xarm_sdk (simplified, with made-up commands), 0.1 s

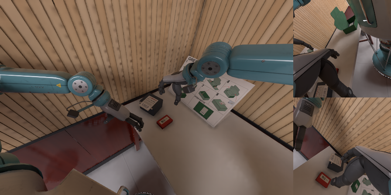R 490 64 1048, 0 0 -100, 51 86 0, 68, tips 15 6 125, 21 88 125, 4 89 125. L 332 210 967, 0 0 -100, -18 98 0, 96, tips 15 29 113, 21 -122 114, 4 -123 115. Base. Head 22 44. Camera 147 30 1362, 67 27 -69, 37 -93 0
right.set_servo_cartesian([489.7, 63.9, 1047.9, -179.8, 0.0, 149.3])
right.set_gripper_position(599)
right.move_thumb(15.2, 5.6, 124.6)
right.move_index(20.7, 87.8, 125.3)
right.move_middle(4.2, 88.6, 125.2)
left.set_servo_cartesian([331.8, 209.7, 966.8, 179.9, 0.1, -169.8])
left.set_gripper_position(850)
left.move_thumb(15.0, 29.1, 112.7)
left.move_index(21.4, -121.9, 113.7)
left.move_middle(4.3, -123.1, 115.1)
base.move(0.0, 0.0, 0.0)
head.move(21.6, 43.9)

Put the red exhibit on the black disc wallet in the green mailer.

right.set_servo_cartesian([501.6, 63.5, 997.8, -180.0, 0.0, 149.2])
right.set_gripper_position(601)
right.move_thumb(15.4, 5.2, 124.6)
right.move_index(20.6, 88.0, 125.3)
right.move_middle(4.2, 89.0, 125.2)
left.set_servo_cartesian([331.3, 209.8, 967.0, 180.0, 0.1, -169.8])
left.move_thumb(15.0, 29.0, 112.8)
left.move_index(21.3, -121.9, 113.7)
left.move_middle(4.1, -123.8, 114.3)
head.move(21.5, 43.9)
